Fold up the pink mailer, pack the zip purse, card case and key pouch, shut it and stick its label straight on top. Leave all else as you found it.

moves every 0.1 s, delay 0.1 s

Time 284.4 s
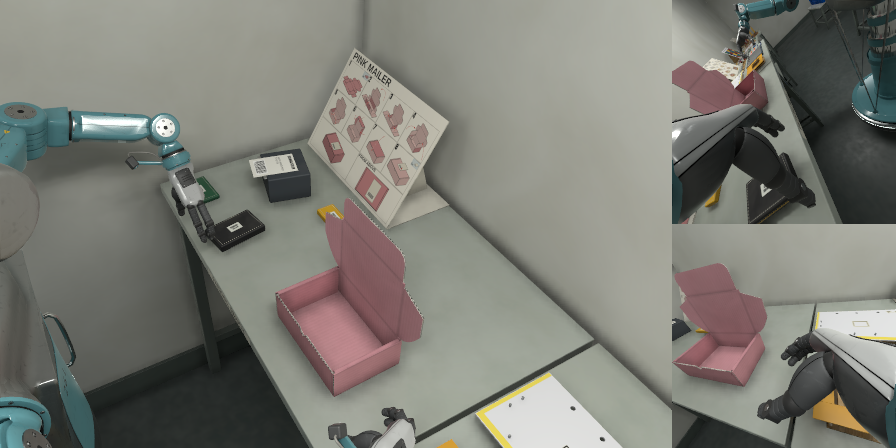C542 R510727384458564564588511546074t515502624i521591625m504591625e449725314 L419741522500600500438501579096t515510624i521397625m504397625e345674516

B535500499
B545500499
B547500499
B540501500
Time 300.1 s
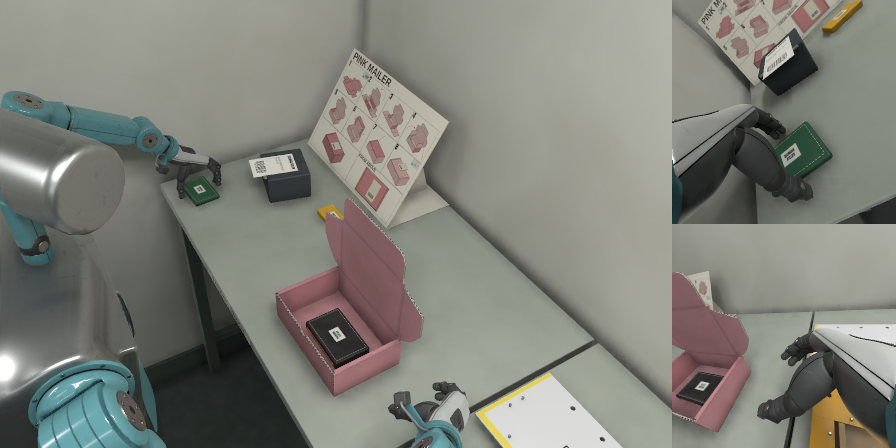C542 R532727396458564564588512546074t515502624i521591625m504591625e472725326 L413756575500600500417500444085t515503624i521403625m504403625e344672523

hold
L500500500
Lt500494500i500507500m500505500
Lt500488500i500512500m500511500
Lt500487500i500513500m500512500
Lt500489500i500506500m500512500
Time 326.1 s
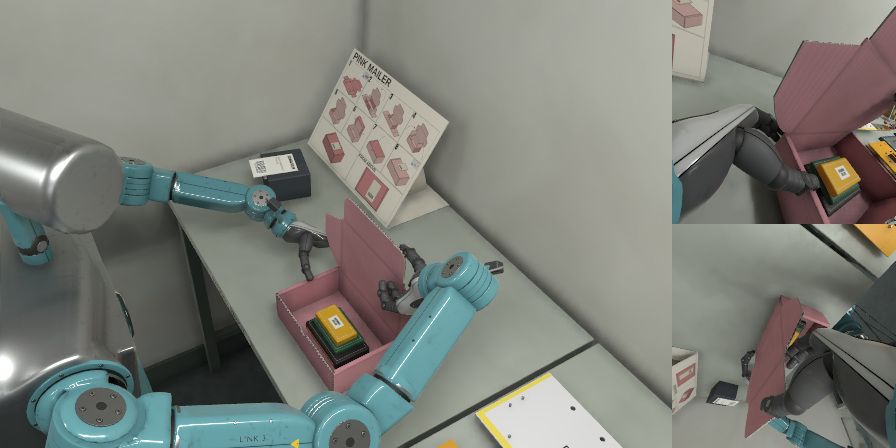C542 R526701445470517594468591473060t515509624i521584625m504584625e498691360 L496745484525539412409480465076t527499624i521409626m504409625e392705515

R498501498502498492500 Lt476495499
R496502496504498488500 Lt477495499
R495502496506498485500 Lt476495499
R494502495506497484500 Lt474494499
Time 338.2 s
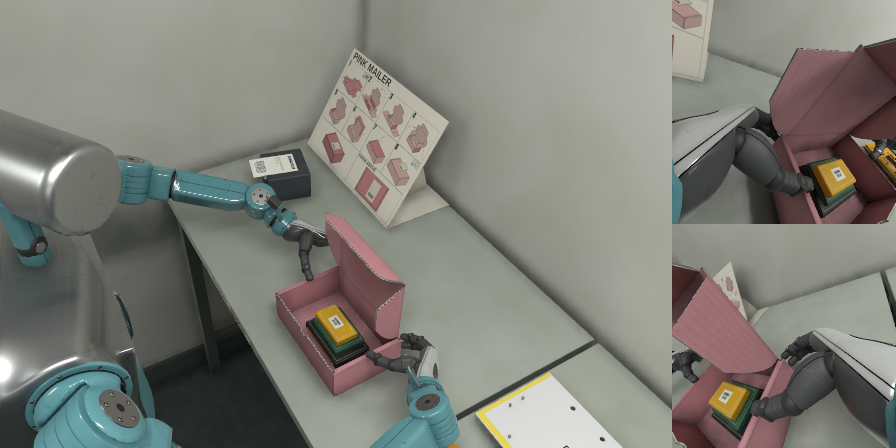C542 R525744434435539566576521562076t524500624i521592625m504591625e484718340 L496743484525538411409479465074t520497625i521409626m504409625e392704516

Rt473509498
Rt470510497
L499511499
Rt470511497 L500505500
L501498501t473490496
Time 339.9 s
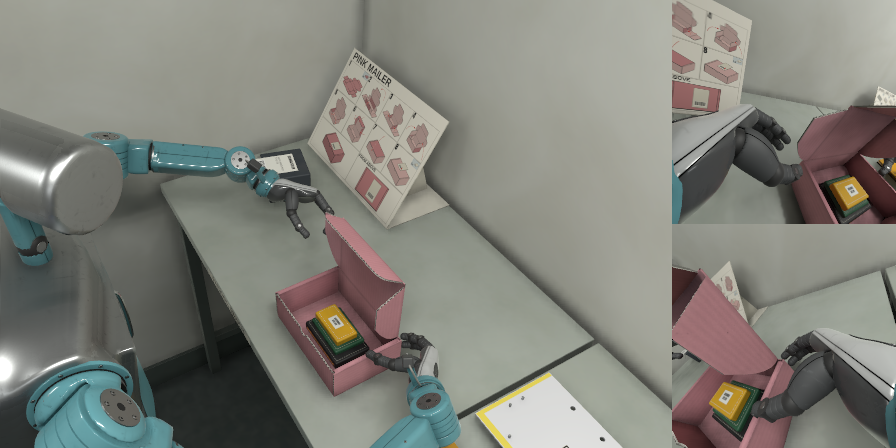C542 R525744434435538566575522562077t522500624i521592625m504591625e484718340 L489727502536546419411492456035t515478624i521428625m504429625e380694523

L503487505504496497500t501500500i500501500m500501500
L507491497504497498500t501494499i500505499m500504499
Rt470517497 L513496485502498499500t499507502i500496501m500499501e508490502
L514500478t499504501e512490502
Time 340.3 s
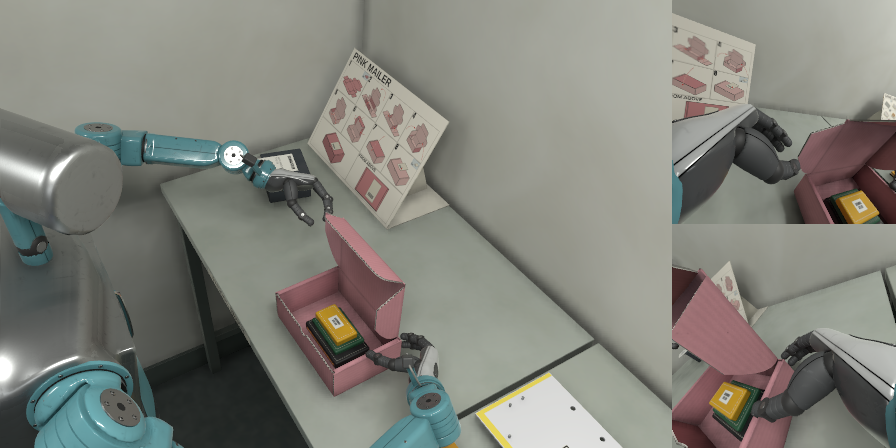C542 R525744434435538566575522562077t522500624i521592625m504591625e484718340 L490722504542549424413499451023t516471623i521434625m504431625e378690525

L509501476501500500500
L499502478502500501500
L490502482503499502500
Rt471518496 L484503482503499503500
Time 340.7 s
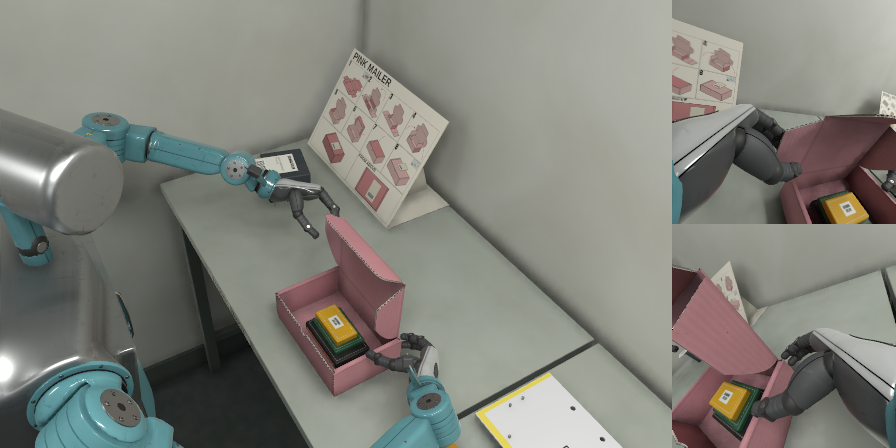C542 R525744434435538566575522562077t523500624i521592625m504591625e484718340 L494721495543551426414500450029t515475624i521431625m504431626e381684526

L485504481502497503500
L491504481503494503500m500501499
Rt471518497 L495504482504493503500e492526494
Rt471519497 L498504480504492503500i501502500m501502499e498528492
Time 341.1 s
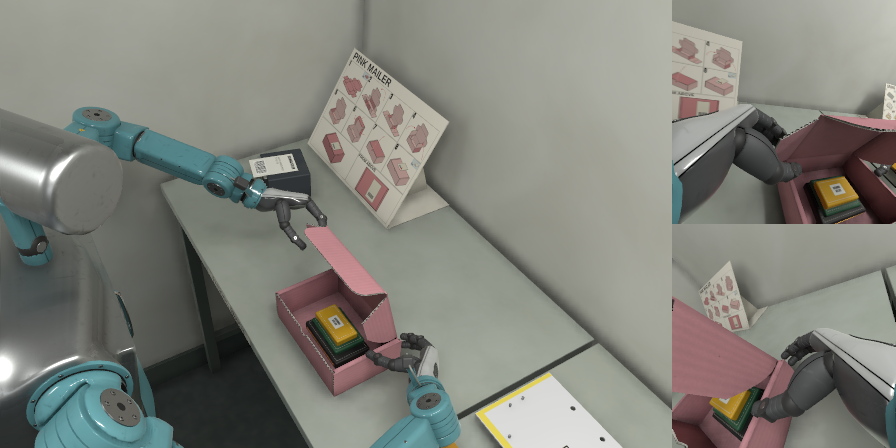C542 R525744434435538566575522562076t522500624i521592625m504591625e484718340 L487723487545557431416500445031t515476624i521429626m504429626e376684526

L502505476502488503500e506531490
L507505474501484501500i501503500e515533487
L513504474499482499500i500504499
Rt471519497 L518503477498482498500i500505499m499500500
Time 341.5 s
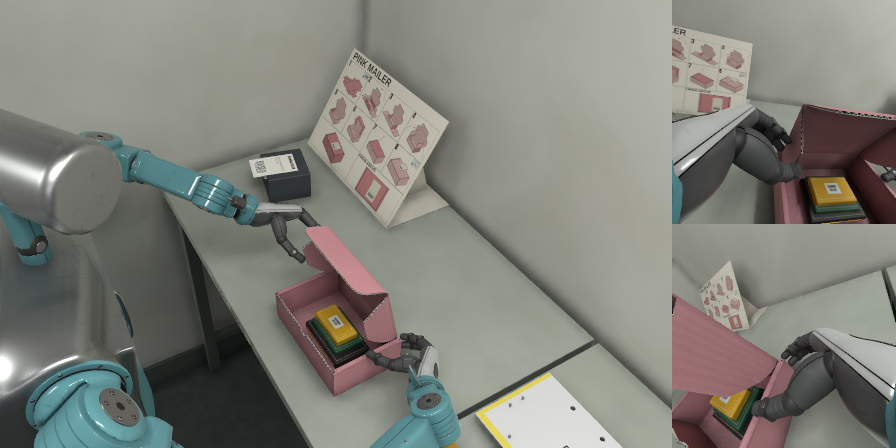C542 R525744434435538565575522562076t523501624i521592625m504591625e484718340 L486723480553561441425500434031t515476624i521428626m505431625e378696522

L522503481497482497500
L526503485497483497500
L528504490498486497500
L527504495498489498500i500499501
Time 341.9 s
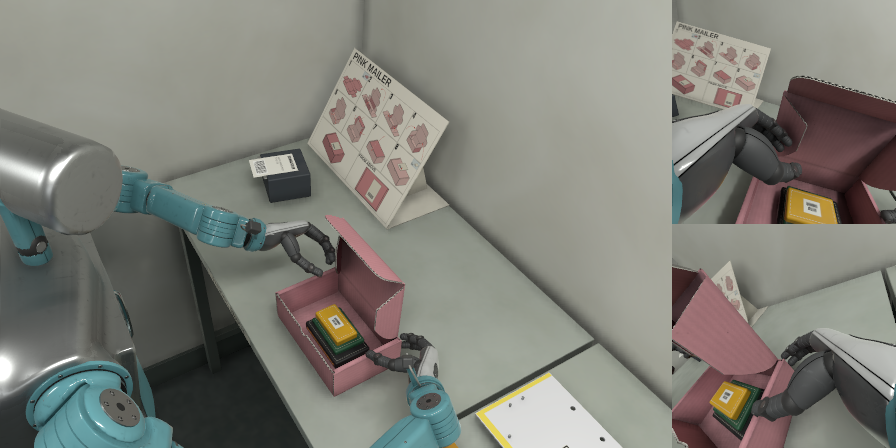C542 R525744434435538566575522562076t523501624i521592625m504591625e484718340 L495724471571556457448500415029t515476624i521434625m504431625e390710512

L522504498499492499500i500498501e522508484
Rt471519496 L516504500499495499500i500497501e514503490
L507503501
Rt471520496 L497503505499502500500t500504500i500493500m501495501
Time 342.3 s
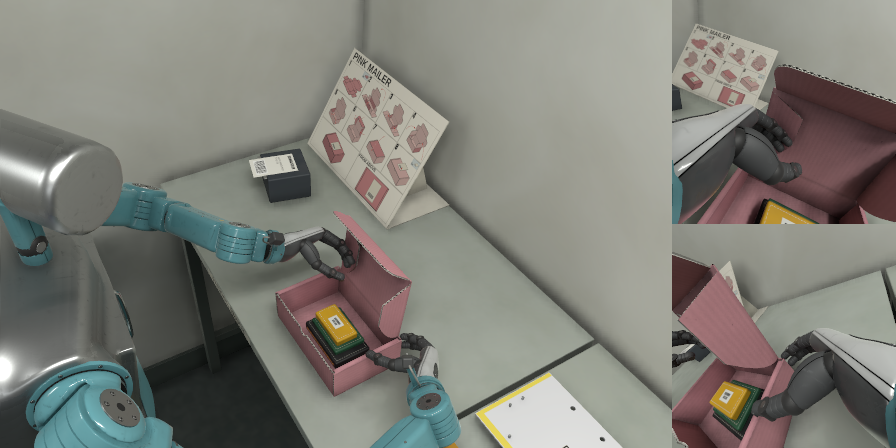C542 R525744434435538566575522562076t523501624i521592625m504591625e484718340 L503724469577553464458500409029t515476624i521433625m504431625e399714505

L484503511499509500500t500509500i500486500m501489501
Rt471520497 L474503517498514500500t500514500i500479499m500485500
L469502519498517500500t500514500i500477498m500486500
L469502521497519500500i500482498m500492500e452467530
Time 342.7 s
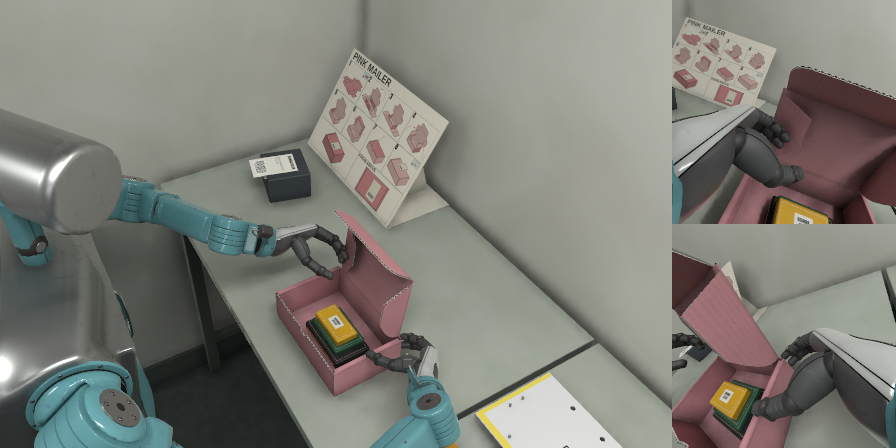C542 R525744434435538566575522562076t523501624i521592625m504591625e484718340 L497725473573552456449499414047t515483625i521421626m504421626e389711511

L472502525496519500500i500489498e456460527
L477501528496517500500i500503501e465459521
L484501528496515500500i500508502
L490501525496513501500i500509502
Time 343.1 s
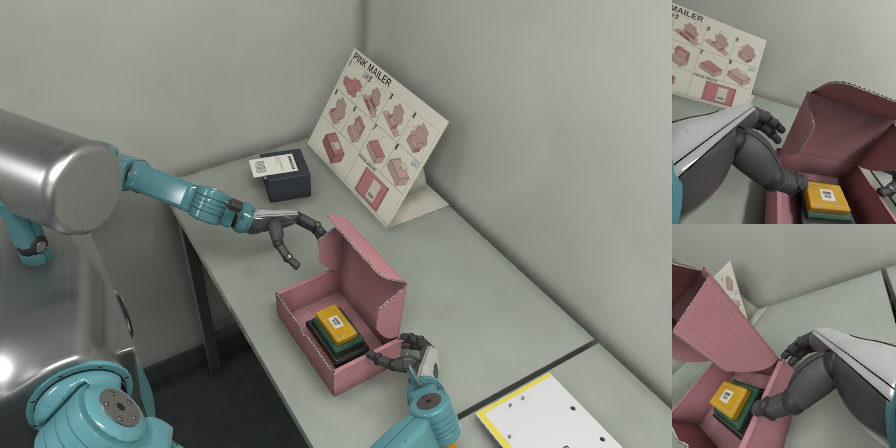C542 R525744434435538566575522562076t523501625i521592625m504591625e484718340 L485725482559549436428496430069t515493625i521404624m504414626e372696522

L494499523496510501500
Rt471520496 L499496516497507503500e508462509
L503494511498504505500e513465506
L505495508499503507500e515472503
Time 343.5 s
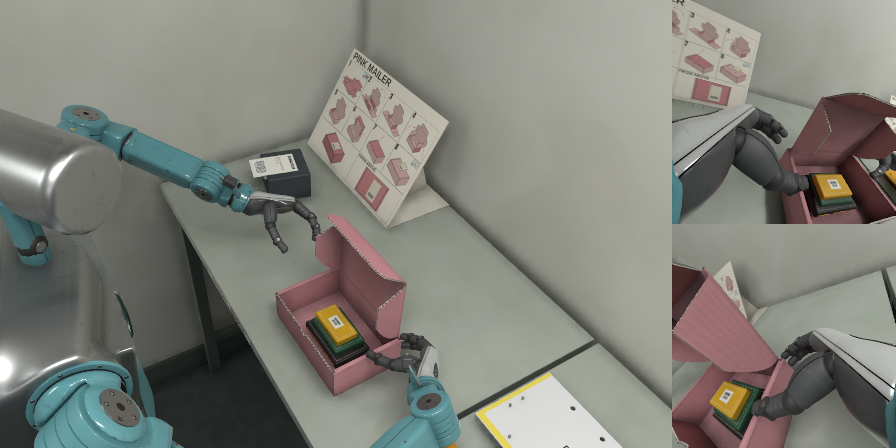C542 R525744434435538566575522562076t523501625i521592625m504591625e484718340 L481725490549546426419492442065t515493625i521413626m504414626e371680527

L505495507500503507500e511475502
L508491504499504509500e515483500
L513486503498505514500
L516482502498506517500
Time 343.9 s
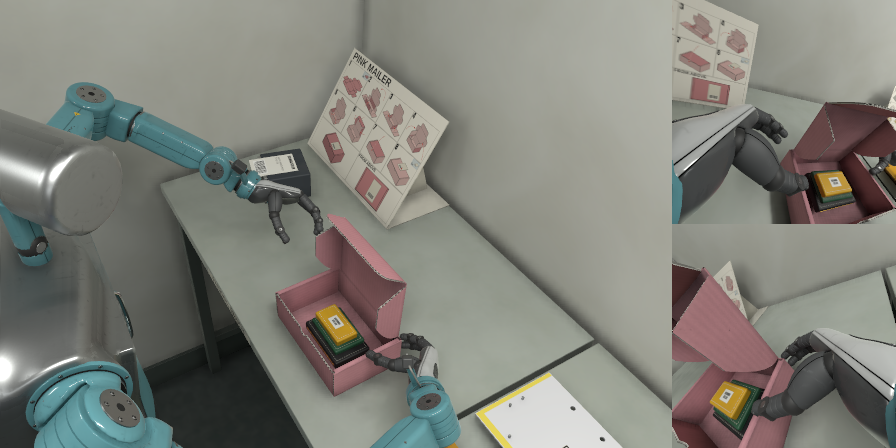C542 R525744434435538565575522562075t523501624i521592625m504591625e484718340 L483721493539550423418482446065t515493625i521413626m504414626e377670528

Rt472520496 L517482502499506518500
L517481502499505518500
L517481502499505518500
L516482502499505517500
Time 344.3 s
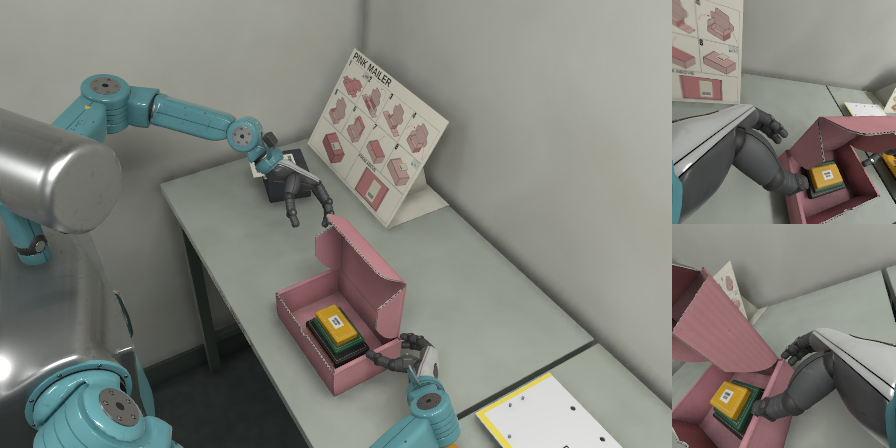C542 R525744434435538566575522562076t523501624i521592625m504591625e484717340 L488714493521556420420463453065t515493625i521413626m504414626e388664526

Rt472521496 L517482502499506517500
L517483501499506517500
L518484498499505517500
L522487489500503513500
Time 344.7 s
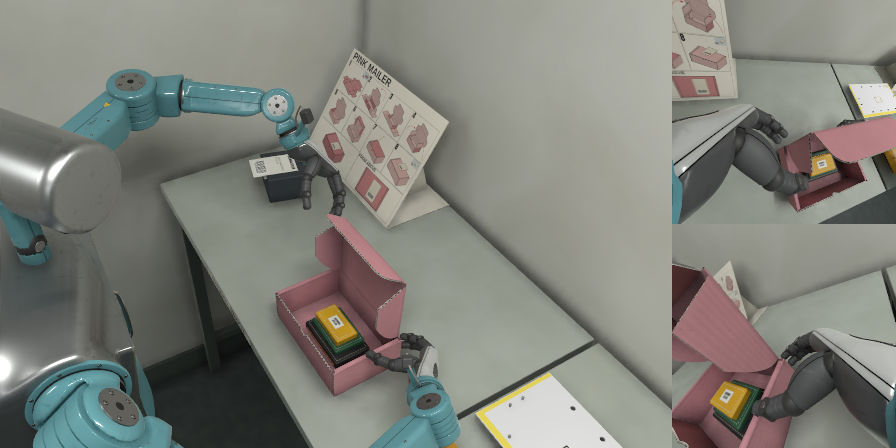C542 R525744434435538565575522562076t523501624i521592625m504591625e484717340 L494705494497557418430441461065t515493625i521413626m504414626e405659520

L528491477500502507500e537492473
L531495469e533494474
L532497465
Rt472521497 L529500465
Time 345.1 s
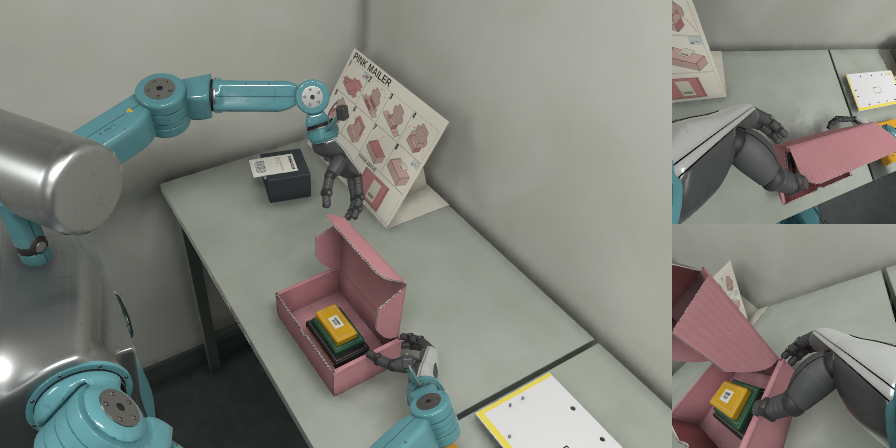C542 R525744434435538565575522562075t523501624i521592625m504591625e484718340 L504700485487556418436432463065t515493625i521413626m504414626e421656508

L525504467
L520505474
L515505481
L510504490
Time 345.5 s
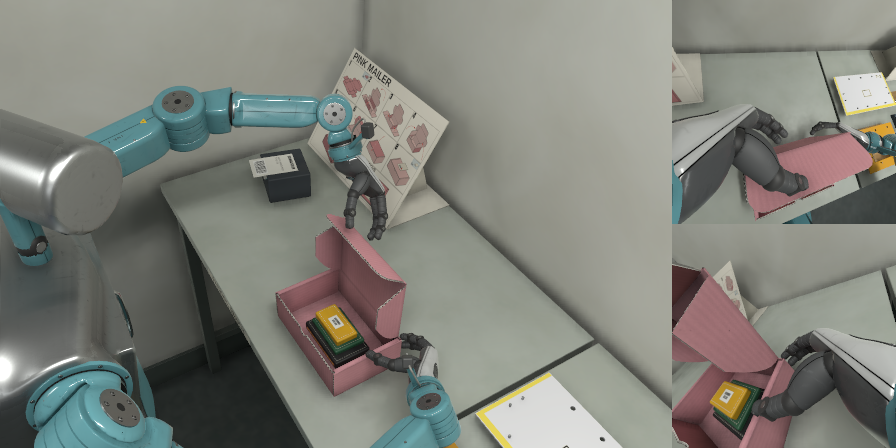C542 R525744434435538566575522562075t523501624i521592625m504591625e484718340 L513700470487556418436432463065t515493625i521413626m504414626e431657498

hold
hold
hold
hold
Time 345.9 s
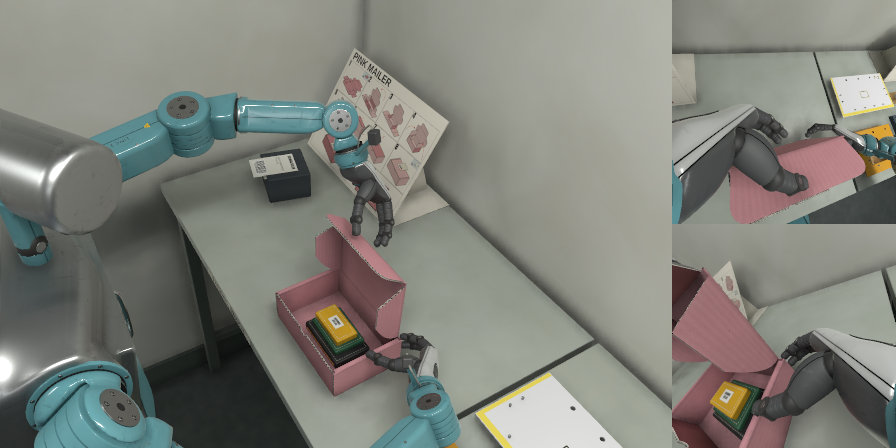C542 R525744434435538566575522562075t523501624i521592625m504591625e484718340 L515701467488556418436432463065t515493625i521413626m504414626e433658496

hold
L503502501
hold
Rt472521496
hold
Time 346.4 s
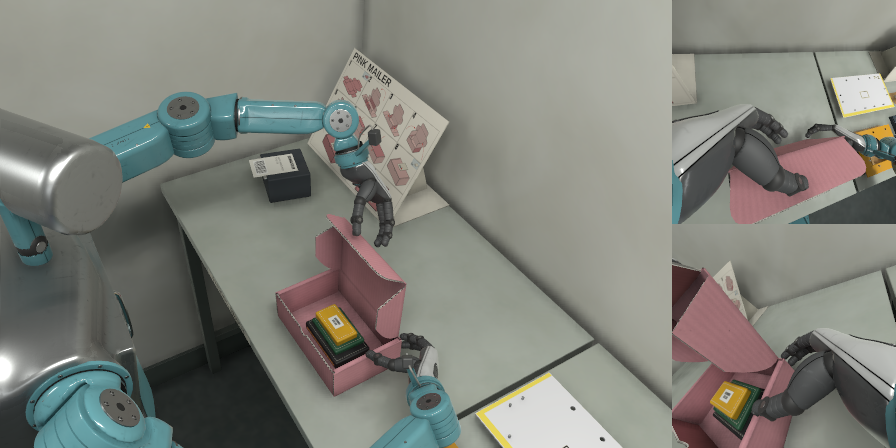C542 R525744434435538565575522562075t523501624i521592625m504591625e484718340 L516701468488556418436432463065t515493625i521413626m504414626e433658495

hold
L499507499501500499500
L495513497503500496500
L489514493505500492500e477491525
L483513489507500488500e471485528
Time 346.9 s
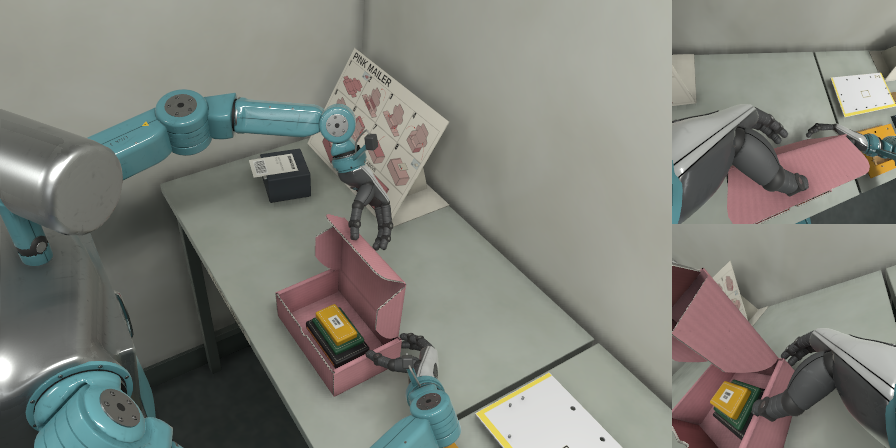C542 R525744434435538565575522562075t523501624i521592625m504591625e484718340 L515703467488557419435434462065t515493625i521413626m504414626e430658499

L479514487509500486500e468483526
Rt472521497 L477515486509501485500e472483520
L479519487510501485500e479480512
L481522488510500484500t499498500
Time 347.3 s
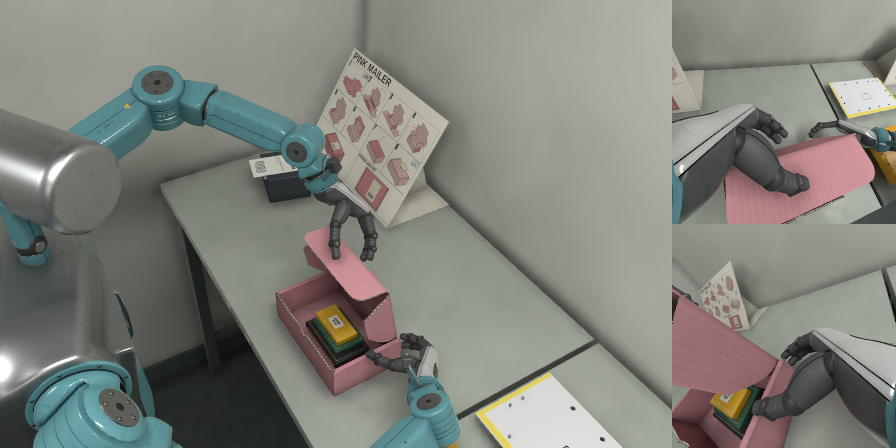C542 R525744434435538565575522562075t523501624i521592625m504591625e484718340 L506709462502568427423455455066t516494625i521413626m504414626e418651510

L484522490508500486500e493483499
L487521491507501489500t498497500e497502503
Re495505499 L491521494507501489500t497498500e494522511
L493521495508501487500t497498500
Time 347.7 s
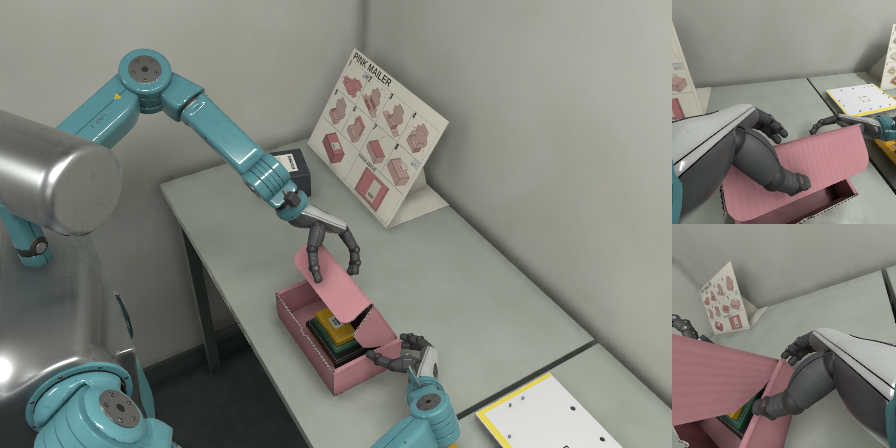C542 R525744434435538565575522562075t523502625i521592625m504591625e484718340 L499717458517575436416477451066t517494624i521413626m505413626e414645511

Rt471520496 L494523495509500485500t496498500m499501500
L494526495509499485500t497498500m499501500
L493529495509499485500t499495500i500504500m498505500
L492531495509499486500t501491500i499507500
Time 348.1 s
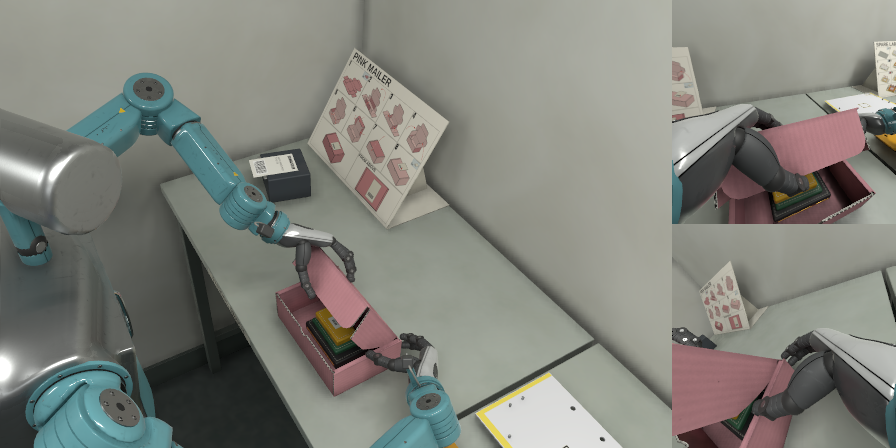C542 R525744434435538565575522562075t523502625i521592625m504591625e484718340 L496722456532577444413500451070t515494624i522411625m506407625e410662518

L495527497508499486500t502487500m499507500e494542500
Rt471519496 L497524498506499489500t502486500e496532498
L498520499503499493500t503486500i499506500m499507500
R500515500500500496500t471518496 L501515501500500498500t503486500i499507500
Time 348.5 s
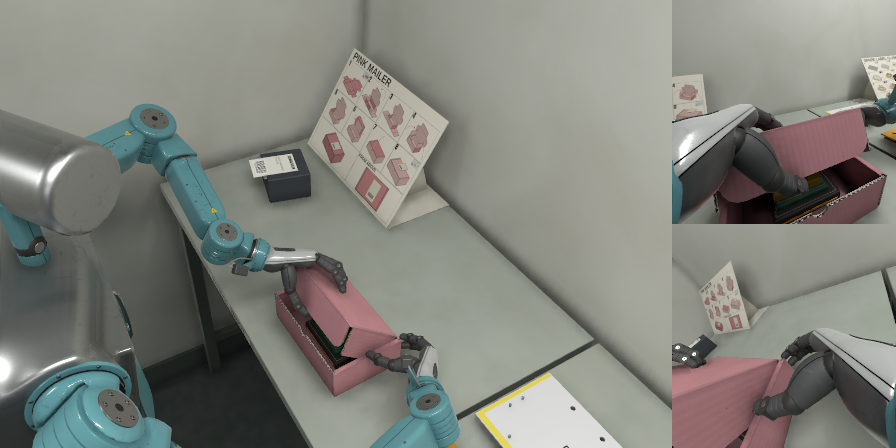C542 R525744434435538566575522562074t522502625i521592625m504591625e484718340 L493731454552573456417530453070t513495624i522413625m506407625e407679518

Lt504485500i499508500m498508500
Li499509500m498509500
hold
Rt471518496 Lt504490500i499507501m499507501
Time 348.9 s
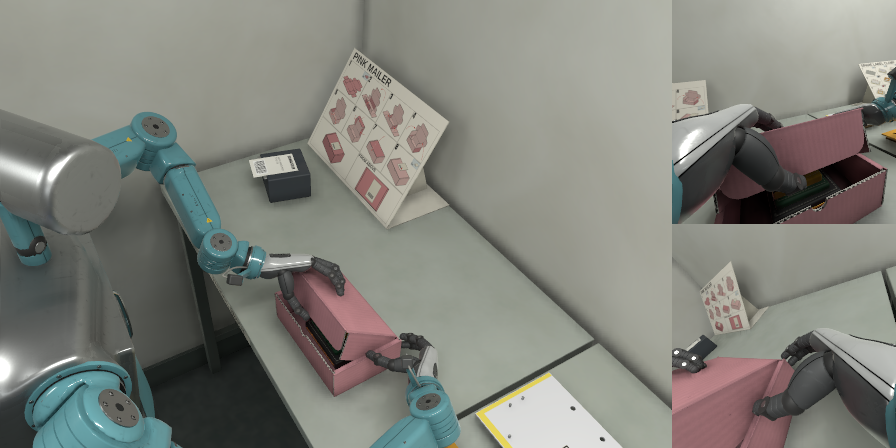C542 R525744434435538566575521562075t522502624i521592625m504591625e484718340 L492732454555572457419535454066t513491625i522414625m505408624e406682518

Lt505493500i499505500
Lt502498500i499501500m499503501
Lt501500500i500498500
Lt500501500i500497500m499502500
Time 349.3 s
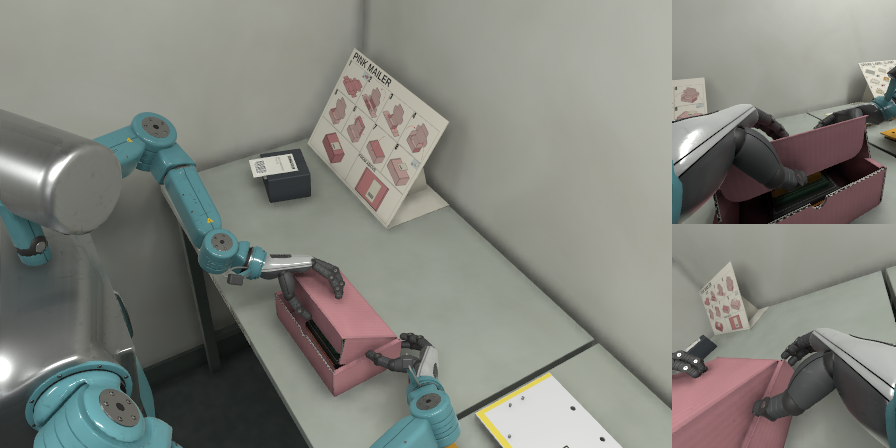C542 R525744434435538566575522562075t522501624i521592625m504591625e484718340 L492733454554572456418534454059t516488625i521418625m505410625e406682518

Rt471518496 Lt500501500i500497500m499502500
Rt471518497 Lt499501500
hold
Lt499496500i500501500
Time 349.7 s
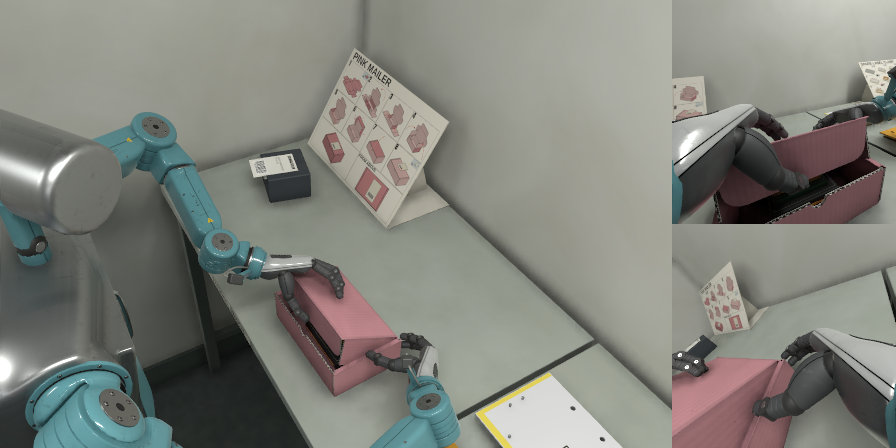C542 R525744434435538566575522562075t522501624i521592625m504591625e484718340 L492733454554572456418533454065t516492625i521415626m505409625e406682518

Lt500492500i500503500m499503500
R499512500t471517496 Lt500488499i500505500m499504500
R499506500
R500498501 Lt500493500
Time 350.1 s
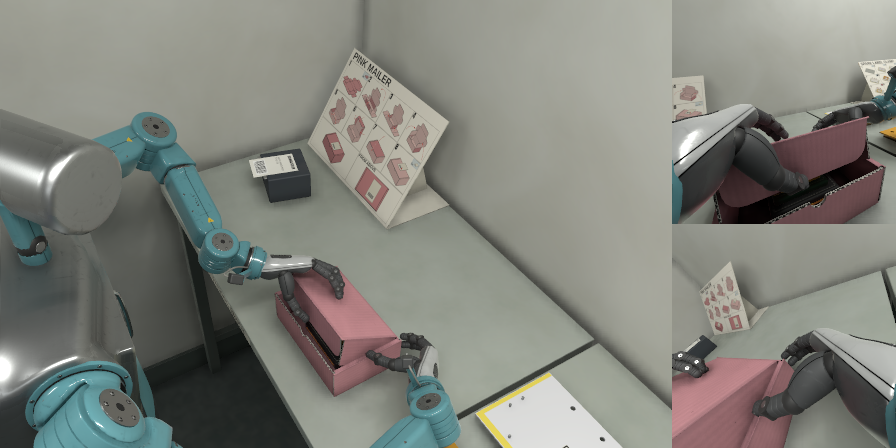C542 R525744434435538566575522562075t522502625i521592625m504591625e484718340 L492733454553572456418533454065t516493625i521416625m505409625e406682518

R502490502 L502505502500499502500t499498500i500501500
R505484499t478515496 L499505500499498504500t499500500i500499500m499503501
R507481495501499497500t484511496e507491493 L494505497497498506500t499501500
R510480488t505495501 L492505496496498507500i500498500
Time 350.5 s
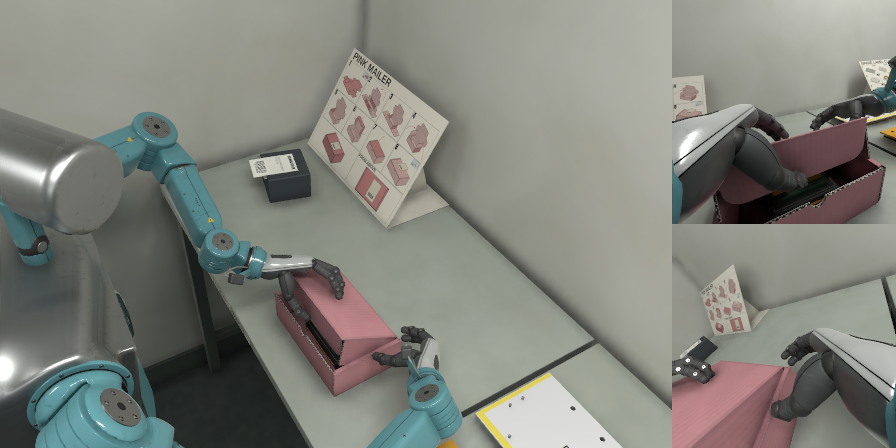C542 R525739434436540565576521562062t496515622i521592625m504591625e485716338 L492734453553572456418532453063t515491624i521417626m505409625e406682518

R517488477t516487503 L493506496496499509500t501499500
R520494472t518487503 L496506498495499510500t501494500i500501500
R516499478t514491502 L498507499494499510500t501492500i500503500m499509500
R509500487t508496501 L499507500494500511500
